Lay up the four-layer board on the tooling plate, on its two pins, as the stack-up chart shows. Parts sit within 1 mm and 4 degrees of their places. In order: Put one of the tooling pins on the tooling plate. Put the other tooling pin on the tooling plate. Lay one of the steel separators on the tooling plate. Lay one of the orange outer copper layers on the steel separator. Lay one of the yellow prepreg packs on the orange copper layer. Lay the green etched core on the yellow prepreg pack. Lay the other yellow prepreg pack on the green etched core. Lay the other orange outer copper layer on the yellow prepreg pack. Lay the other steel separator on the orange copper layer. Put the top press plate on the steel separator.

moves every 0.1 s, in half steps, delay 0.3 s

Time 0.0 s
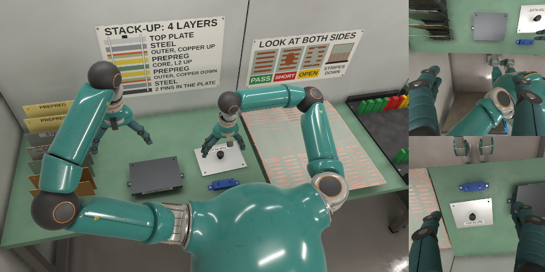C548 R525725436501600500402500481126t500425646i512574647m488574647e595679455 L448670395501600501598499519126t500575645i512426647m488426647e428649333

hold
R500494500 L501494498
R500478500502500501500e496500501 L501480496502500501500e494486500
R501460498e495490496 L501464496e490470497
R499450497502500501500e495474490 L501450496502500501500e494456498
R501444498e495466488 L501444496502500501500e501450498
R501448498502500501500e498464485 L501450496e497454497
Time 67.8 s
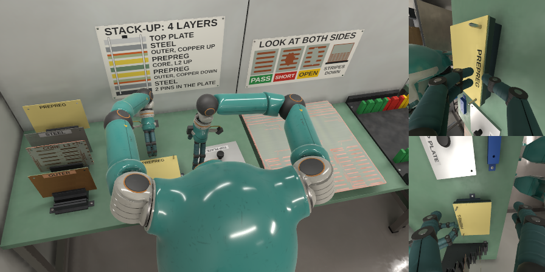C548 R498731438483598496521500402126t500425646i512574647m488574647e581684451 L454757456517569429485573567014t500517645i512486646m488486646e434687430

L429400467529500507500
L425402466529502507500
L421408465535502509500
L415414463541500511500
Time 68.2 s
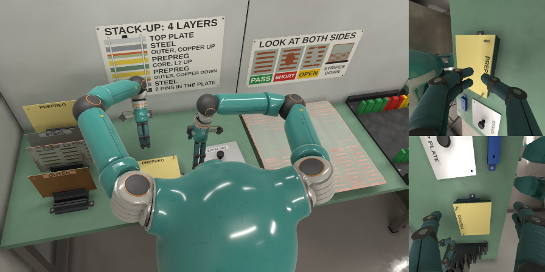C548 R498731438483598496521500402126t500425646i512574647m488574647e581684451 L447740454513583445482556581013t500516645i512486646m488486646e416664421

L410422459545500510500
L404430457549502511500
L398450457545500510500
L395470461541500509500
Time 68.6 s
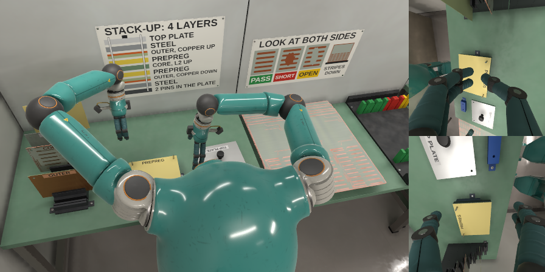C548 R498731438483598496521500402126t500425646i512574647m488574647e581685451 L429720447506595470479530593013t500516645i512486646m488486646e398647397

L394492464533500508500
L393506466529500507500
L393512466527500506500
L398512466525500506500
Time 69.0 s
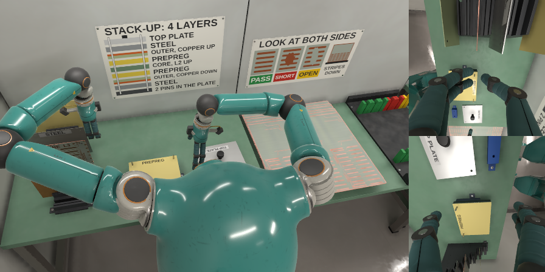C548 R498731438483598496521500402126t500425646i512574647m488574647e581685451 L407709439499600505479495598013t500516645i512486646m488486646e386647365

L414512473522500505500e505524432
L439508481515500505500
L467504492508500502500
hold
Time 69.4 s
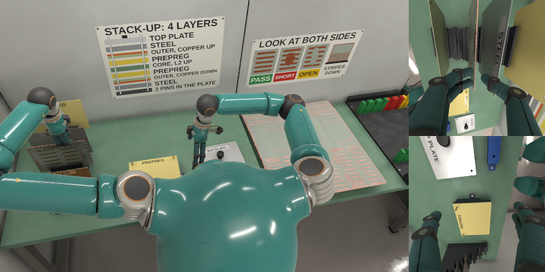C548 R498731438483598496521500402126t500425646i512574647m488574647e581685451 L384710433494596526479473594013t500516645i512486646m488486646e385652343

hold
hold
hold
hold
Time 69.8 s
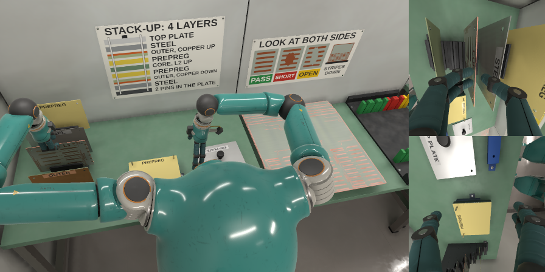C548 R498731438483598497521500402126t500425646i512574647m488574647e581685451 L375711430493594533480466592013t500516645i512486646m488486646e385654336

hold
L499516502
L499530504
L499536504
L499532502502500501500
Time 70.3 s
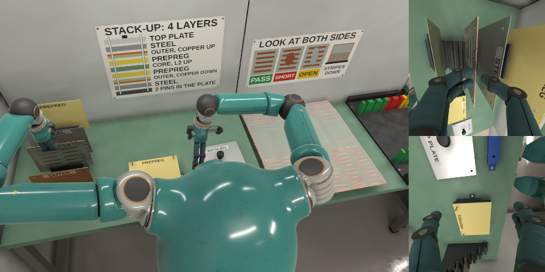C548 R498731438483598497521500402126t500425646i512574647m488574647e581685451 L375712430493594533480466592013t500516645i512486646m488486646e385654336

L500518500
L500506500
hold
hold
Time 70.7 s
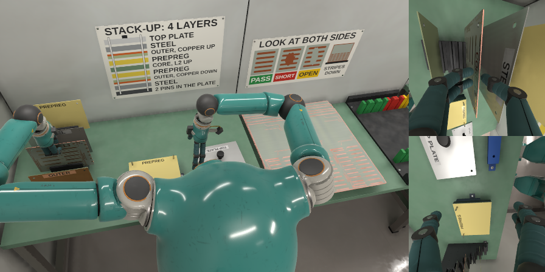C548 R498731438483598496521500402126t500425646i512574647m488574647e581685451 L375719431493594533480466592013t500516645i512486646m488486646e385654337

Lt500496500i500503500m500503500
Lt500495500i500504500m500504500
Lt500495500i500504500
Lt500495500i500504500m500504500
Lt500495500i500504500m500504500
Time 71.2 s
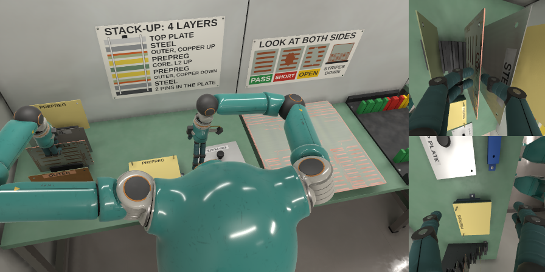C548 R498731438483598497521500402126t500425646i512574647m488574647e581685451 L375719431492594534480465592010t500514645i512487646m488487646e385654337

Lt500495500i500504500m500504500
Lt500500499i500500501m500504500
Lt500497498i500502499m500502499
L500500500t500492496i500506497m500505497
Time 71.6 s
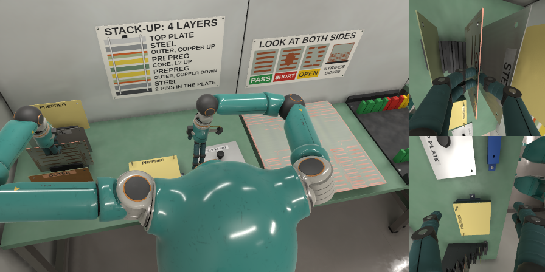C548 R498731438483598497521500402126t500425646i512574647m488574647e581685451 L375719431492594534480465592000t500509646i512491647m488491647e385654337

Lt500486494i500509495m500508496
Lt500487494i500509496
hold
L500496500498500499500m500508496
L499486502486500498500
L499476504471500493500
L498468506457500491500
L501462509451500489500
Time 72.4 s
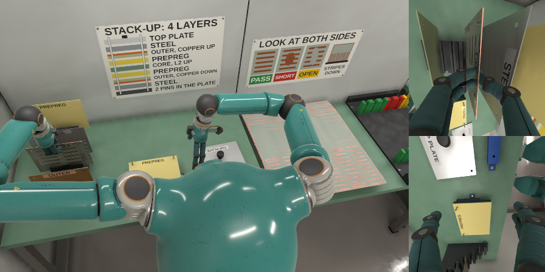C548 R498731438483598497521500402126t500425646i512574647m488574647e581685451 L375719431493594533480466592000t500507645i512492646m488492646e385654338

L517454512459500491500
L539450515472500495500
L574466519486500498500e511480543
L604490524
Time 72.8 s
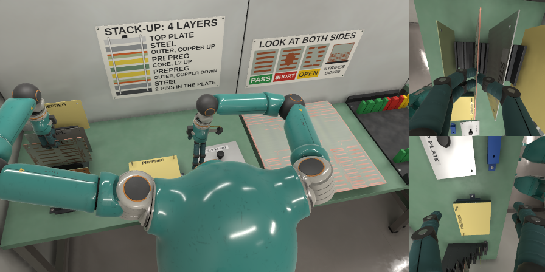C548 R498731438483598497521500402126t500425646i512574647m488574647e581685451 L375713431499600505479495598000t500507645i512493646m488493646e384650355

L615500528
L616502530
L618500531
L617500528500502500500e521480555
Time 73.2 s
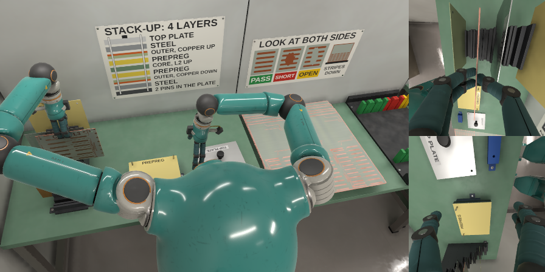C548 R498731438483598497521500402126t500425646i512574647m488574647e581684451 L390706435502600492479508597000t500506645i512493646m488493646e386646366

L612500525499514496500e526482558
L598502520498532493500e525486554
L570506510497558489500e517496539
L544510499497582482500e507506523
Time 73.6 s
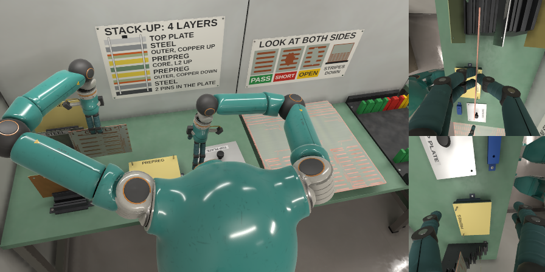C548 R498731438483598496521500402126t500425646i512574647m488574647e581685451 L416706442501600491480509597000t500506645i512493646m488493646e390643377

L531510495496592480500e505508518
L530510493493594481500e507508523
L531508495493594481500e509510526
L531508495496594480500e510512528
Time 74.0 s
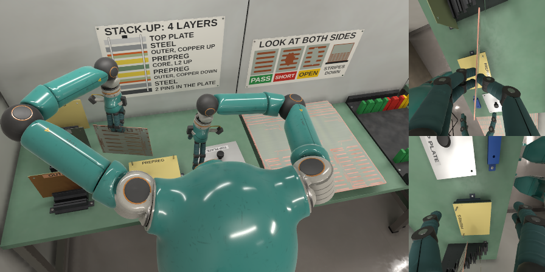C548 R498731438483598497521500402126t500425646i512574647m488574647e581684451 L433707444505599488521511597000t500506645i512493646m488493646e394642386

L532510493496592480500e510512528
L532514493495592477500e511514531
L531514495495592469500e509518526
L529518494495588463500e505524523
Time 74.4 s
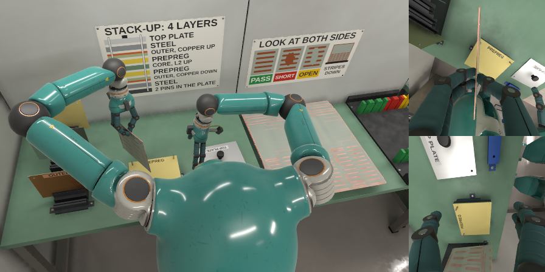C548 R498731438483598497521500402126t500425646i512574647m488574647e581684451 L439709442507598480581506559000t500506645i512493646m488493646e396644391

L529522494494586460500i500510496e506530527
L529524494492586458500e511534533
L530524497490586457500e514536536
L532522498491586455500e521536540
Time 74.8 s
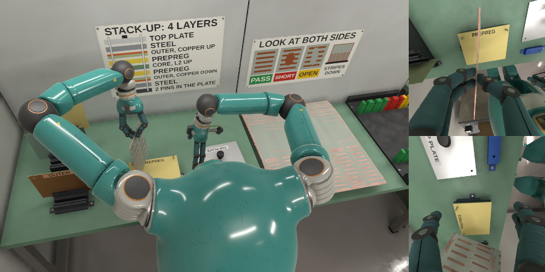C548 R498731438483598497521500402126t500425646i512574647m488574647e581684451 L446712441511595470599486494000t500506645i512493646m488493646e397648397

L531524495490584457500e524540543
L528524496492580460500e529540543
L522548503482562463500e535554549
L513564511474540471500
